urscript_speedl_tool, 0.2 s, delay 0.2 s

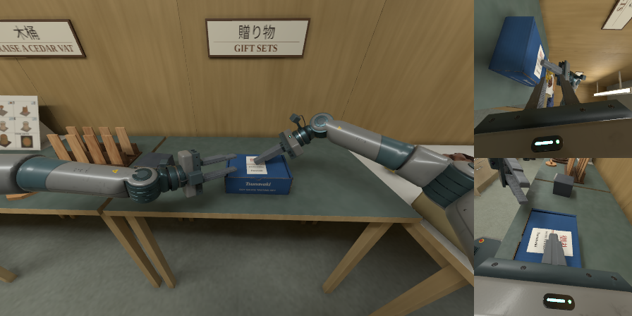R 82 357 522, -81 58 3, 3 -1 100, 0. L -16 305 433, 83 13 55, 0 -97 23, 35. Base. Head 6 33. Camera 1299, 0 55 84, 100 0 0

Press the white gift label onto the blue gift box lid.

speedl(in_tool([-0.003, -0.065, 0.005, 0.00, 0.00, 0.00]), a=5) # right
rq_move(254) # right
speedl(in_tool([0.048, 0.060, -0.058, 0.00, 0.00, 0.00]), a=5) # left
rq_move(77) # left
set_base([0.000, 0.000, 0.00])
set_head([0.00, 0.00])
